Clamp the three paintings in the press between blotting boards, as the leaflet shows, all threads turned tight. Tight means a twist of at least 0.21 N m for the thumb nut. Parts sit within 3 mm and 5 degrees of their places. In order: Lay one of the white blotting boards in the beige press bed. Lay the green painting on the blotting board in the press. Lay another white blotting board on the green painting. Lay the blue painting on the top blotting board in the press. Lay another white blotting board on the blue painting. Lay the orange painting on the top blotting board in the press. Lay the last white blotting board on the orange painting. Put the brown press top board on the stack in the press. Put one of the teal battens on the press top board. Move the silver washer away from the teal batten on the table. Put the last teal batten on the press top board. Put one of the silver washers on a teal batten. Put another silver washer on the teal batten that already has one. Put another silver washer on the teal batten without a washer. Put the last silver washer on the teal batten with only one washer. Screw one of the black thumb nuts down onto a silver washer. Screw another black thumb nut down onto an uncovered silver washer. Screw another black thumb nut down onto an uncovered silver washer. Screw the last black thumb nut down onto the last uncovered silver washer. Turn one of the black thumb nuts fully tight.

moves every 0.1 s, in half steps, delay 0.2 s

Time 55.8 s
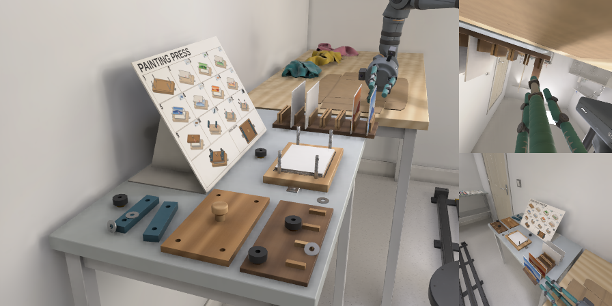C522 R608586569459513410549587490036e643520623

hold
hold
R492500485
R486504470
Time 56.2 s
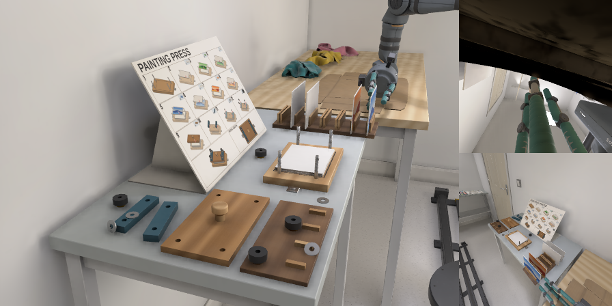C522 R608588568459513410549586490036e643521623

R483504461
R485504466
R491502479
hold
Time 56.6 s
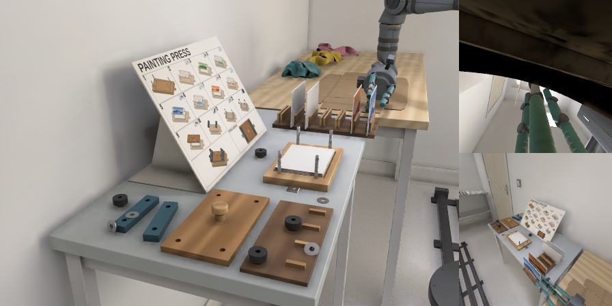C522 R604589562459514410550586491036e638521620

hold
hold
R500500500500500500464
hold
hold
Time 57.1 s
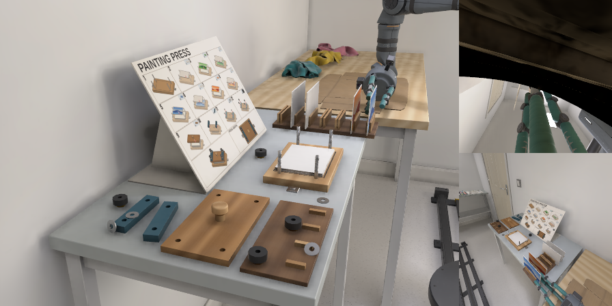C522 R604589561459514410550586491036e638521619

hold
hold
hold
hold
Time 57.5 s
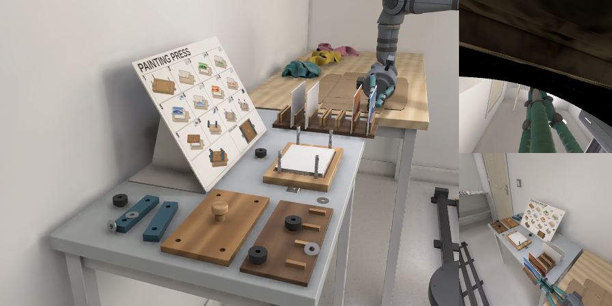C522 R604589561459514410550586491007e638521619

hold
hold
hold
R500486502
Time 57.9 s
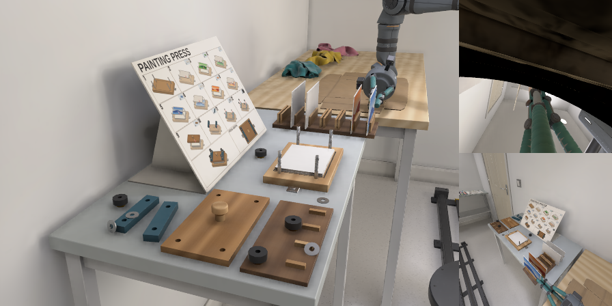C522 R604589560459514410550586491005e638521619

R500462502
R500432500
R500404500
R493388493499502496500
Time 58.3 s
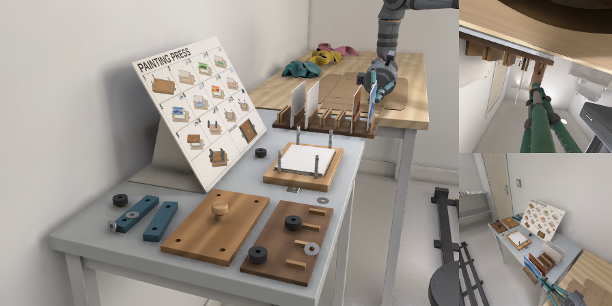C522 R604582561459515410550586491005e638512619

R484384482497504490500
R466404457497508475500
R443436432496514457500
R427470413496520445500
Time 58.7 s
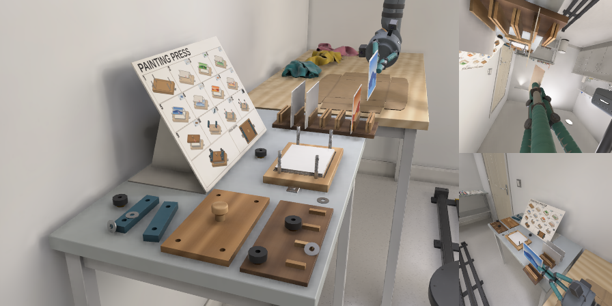C522 R600559557457519412558581489005e639487609

R422498408498522441500
R422510408498524439500
R422514408500524439500
R420514406501524437500
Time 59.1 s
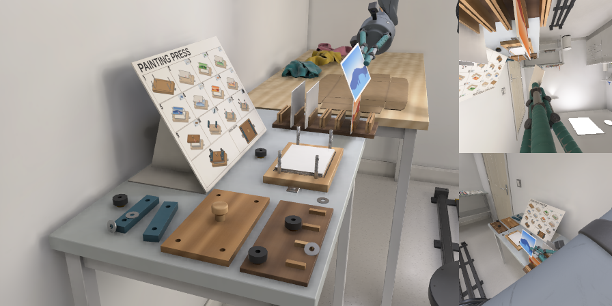C522 R584556538456536418584550477005e628473586

R422514406501524437500
R422512406500524439500
R422512408500524439500
R422512406500524439500
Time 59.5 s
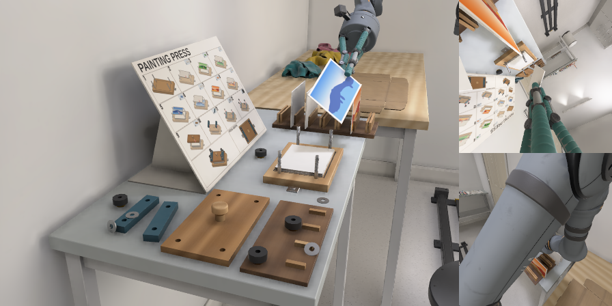C522 R568559518464554424592508462005e619467561

R422512406502526440500
R427518411502524444500
R436530424501520452500
R455540449501514466500
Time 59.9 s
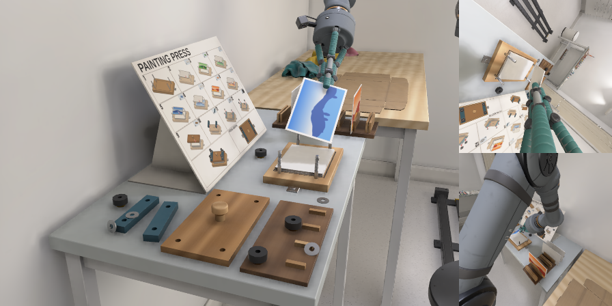C522 R552562498480567429579468447005e608471542

R479546479500508484500
R496538497
R501520504
hold
